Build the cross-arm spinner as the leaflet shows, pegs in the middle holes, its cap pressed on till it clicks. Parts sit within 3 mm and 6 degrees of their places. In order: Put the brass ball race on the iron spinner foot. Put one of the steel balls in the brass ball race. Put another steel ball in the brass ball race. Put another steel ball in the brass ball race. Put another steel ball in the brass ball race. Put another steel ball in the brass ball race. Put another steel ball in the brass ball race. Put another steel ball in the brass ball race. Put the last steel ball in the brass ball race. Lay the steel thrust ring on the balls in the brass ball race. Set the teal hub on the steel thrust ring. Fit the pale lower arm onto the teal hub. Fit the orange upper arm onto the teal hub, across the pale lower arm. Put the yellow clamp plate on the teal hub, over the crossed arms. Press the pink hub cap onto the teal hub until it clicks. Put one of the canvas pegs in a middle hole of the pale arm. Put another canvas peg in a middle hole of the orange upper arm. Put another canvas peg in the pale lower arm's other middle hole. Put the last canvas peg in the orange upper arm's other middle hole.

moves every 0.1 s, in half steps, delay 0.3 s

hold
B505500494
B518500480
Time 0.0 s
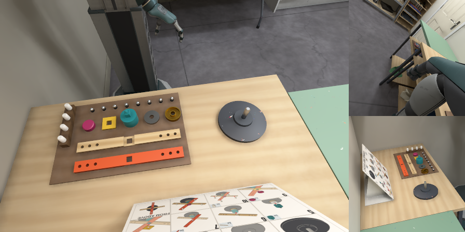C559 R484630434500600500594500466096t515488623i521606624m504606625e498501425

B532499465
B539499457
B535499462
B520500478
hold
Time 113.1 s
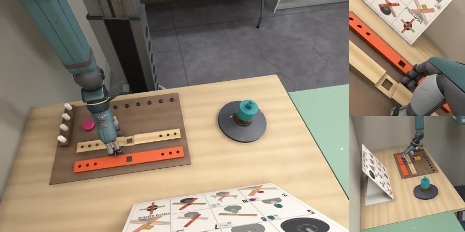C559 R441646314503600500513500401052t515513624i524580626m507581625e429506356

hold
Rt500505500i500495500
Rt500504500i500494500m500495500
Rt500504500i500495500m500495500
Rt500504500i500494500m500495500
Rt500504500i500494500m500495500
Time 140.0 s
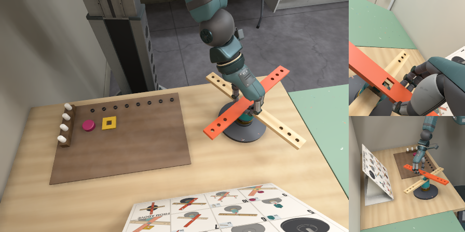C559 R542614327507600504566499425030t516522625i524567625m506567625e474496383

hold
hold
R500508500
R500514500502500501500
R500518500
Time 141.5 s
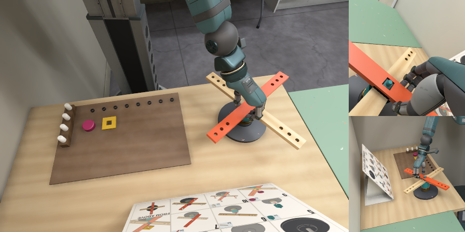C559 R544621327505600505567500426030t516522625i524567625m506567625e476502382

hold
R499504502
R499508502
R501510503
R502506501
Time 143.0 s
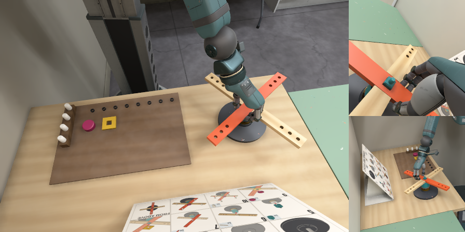C559 R544624327505600505567500426030t515522625i524567625m506567625e477504382

hold
R503500499
R504500498
R505500496
R505500496
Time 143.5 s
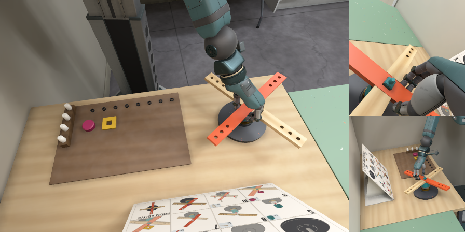C559 R544624327505600505567500426030t515522625i524567625m506567625e477505382

R505498496
R505500496t504524494i498490497m500489496
R504500498t502508499i499497499m500496499
Rt501499500i500502500m500501500
Rt501497500i501504500m499503500
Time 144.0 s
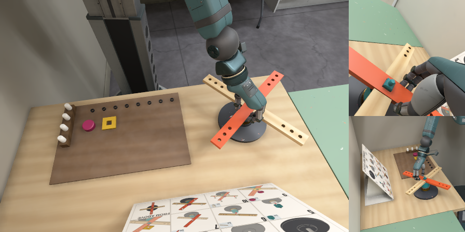C559 R545624327505600505567501426030t513522624i524567624m506568625e477505382

Rt502496500i501506501m500505500
Rt503492500i500511501m500512500
Rt502494500m500510500
Rt501497499m500506499
Rm500501500
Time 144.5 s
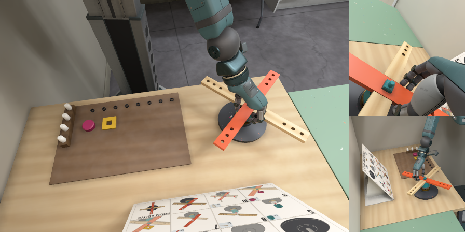C559 R546624326505600505567500426039t513518625i525571625m506572626e477506382

Rt500501500
R498496499
R497474501
R493456500t500495500i500506500m500506500
R473460502500502500500t500494500i500507500m500507500
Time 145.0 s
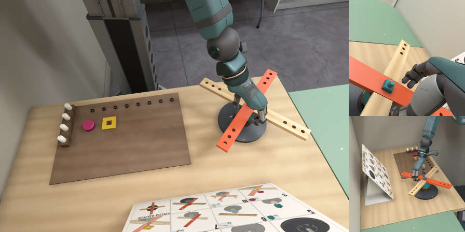C559 R546624326505600505567500426051t515514624i524579625m506580626e477506382

R447480503499504502500
R421498504499506502500
R403510507499508502500
R393516508499510502500
R386518506501512503500
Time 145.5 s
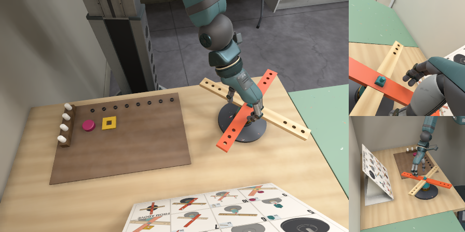C559 R538617327505600504566500425062t515509624i524585625m507586626e474497382

R385518505501512503500
R384518507501514503500
R384518507501514503500
R385518505501514503500
R385518505500516504500
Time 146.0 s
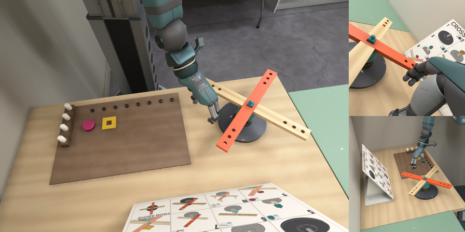C559 R510621329504600503558500418063t515508624i524586625m506586626e465489378

R384518507501518503500
R382518506499518502500
R383518504498520503500
R383518504500520504500
R382518506501522503500
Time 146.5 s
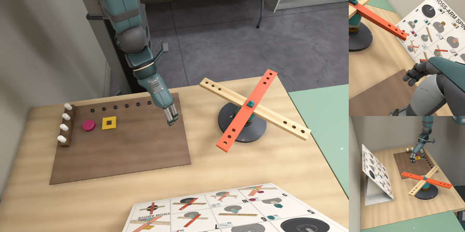C559 R480625331503600502545501411063t515508624i524586625m506586626e454487372

R382520506501524503500
R384522507501524503500
R386528506501524503500
R394532506501524503500
R412530503499520502500
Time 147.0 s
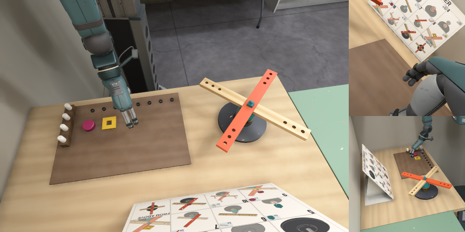C559 R451630333501600502526501403063t515508624i524586625m506586626e439489364

R433526502499516502500
R461516502
hold
hold
hold
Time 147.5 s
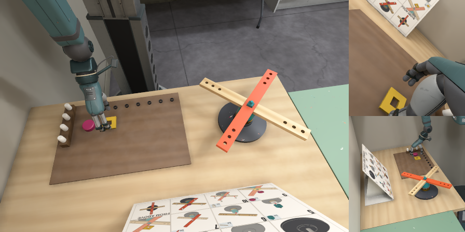C559 R429638334500600502509502400063t515508624i524586625m506586626e424496358

hold
hold
R499522497
R499544497
R499546497
R500532500
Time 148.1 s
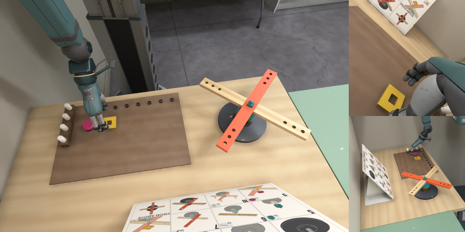C559 R428638334500600501508501400063t515508624i524586625m506586626e422497358

R499516502
hold
hold
Rt500506500i500495500m500495500
hold
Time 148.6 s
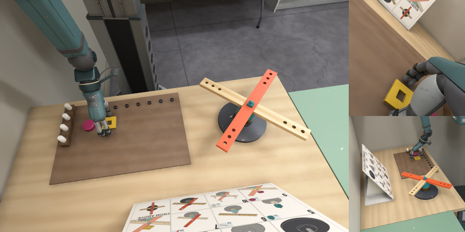C559 R428646334500600501508501400063t515508624i524586625m507587625e423505355

Ri500495500
Rt500504500i500495500m500495500
Rt500504500i500495500
Ri500495500
Rt500504500i500495500m499500500
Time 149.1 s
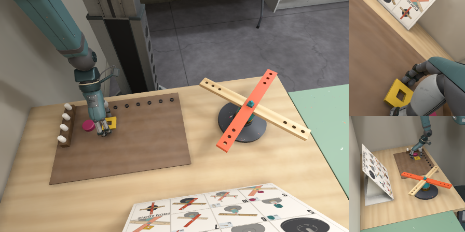C559 R428646333500600501509501400055t515513624i524581625m507585625e422505355

Ri499498500m499498500
Rt501513498i499493499m499493499
Rt502522495i499488498m500488498
Rt502524494i499485497m500488497
R501500503t502524494i498482497m500488498
R502496501i498481497
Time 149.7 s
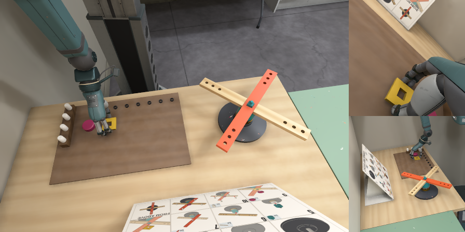C559 R428646333500600501508501400046t515519624i524579625m506581625e423505355

R503488499i498482497
R509478501500498500500t503524494
R527478502500492500500t503524493i499485497m500489497
R549478499502486501500
R575478499503480499500
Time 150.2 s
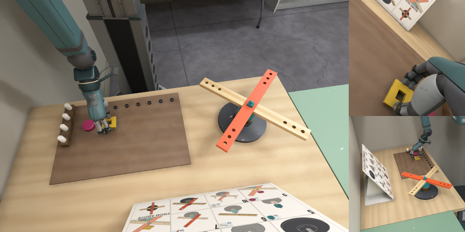C559 R429644333500600501509501400036t514523624i524574625m507576624e423504355

R595474497503476499500t504526492m499491498
R606472498503474499500
R610472499503474499500
R609472500503474499500
R611472501502474501500
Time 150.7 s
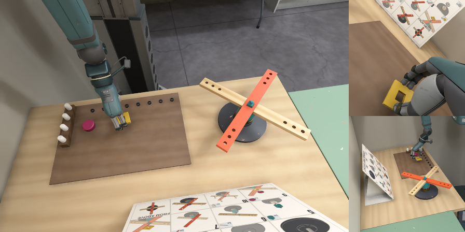C559 R446638333499600503524503403036t513523624i524572625m507574624e433497359

R612470500502476501500
R611470501504478500500
R611470501504478500500t505527492
R611472501502478501500
R611472501502480501500
